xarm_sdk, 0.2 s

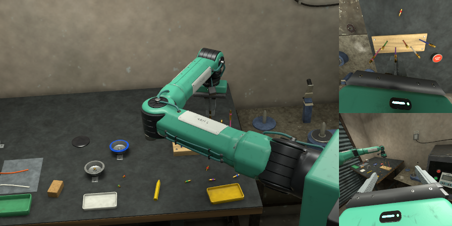R 467 -104 393, 29 96 -7, 96 -28 4, 110. L 492 693 147, 0 0 -100, -39 92 0, 8. Camera -932 -113 1280, 68 47 -57, 54 -84 -4
right.set_servo_cartesian([467.4, -104.5, 393.2, 152.3, -85.3, 101.1])
right.set_gripper_position(850)
left.set_servo_cartesian([492.1, 693.0, 146.7, -179.8, 0.0, -156.8])
left.set_gripper_position(59)

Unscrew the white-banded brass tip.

right.set_servo_cartesian([467.4, -104.6, 393.2, 151.4, -85.4, 102.0])
left.set_servo_cartesian([492.4, 692.5, 147.1, -179.7, -0.1, -159.5])
left.set_gripper_position(0)
